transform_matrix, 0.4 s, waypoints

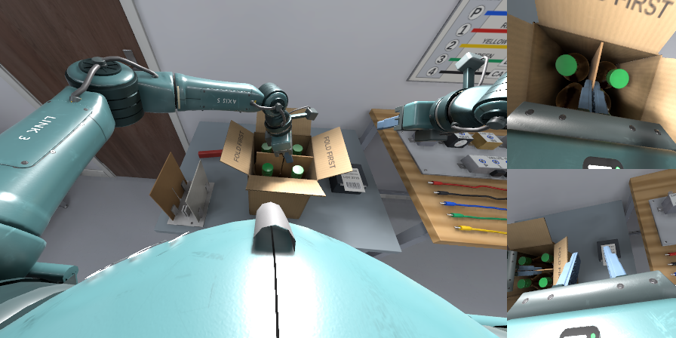R 483 -304 397, 67 6 -74, 8 -100 -1, 44. L 487 -75 252, 0 -34 -94, -100 2 -1, 2. Base. Head 5 52. Camera 104 6 682, 61 5 -79, 8 -100 0
right matrix: 0.738 0.076 0.670 0.483 0.050 -0.997 0.057 -0.304 0.673 -0.009 -0.740 0.397; gripper: 0.044
left matrix: -0.026 -1.000 0.004 0.487 -0.940 0.023 -0.341 -0.075 0.341 -0.012 -0.940 0.252; gripper: 0.002
base: 0.000 0.000 0.000
head: 0.080 0.914

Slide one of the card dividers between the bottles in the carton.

right matrix: 0.738 0.076 0.670 0.483 0.050 -0.997 0.058 -0.304 0.673 -0.009 -0.740 0.397
left matrix: -0.033 -0.999 0.011 0.487 -0.940 0.028 -0.340 -0.076 0.340 -0.022 -0.940 0.199; gripper: 0.000
head: 0.081 0.914
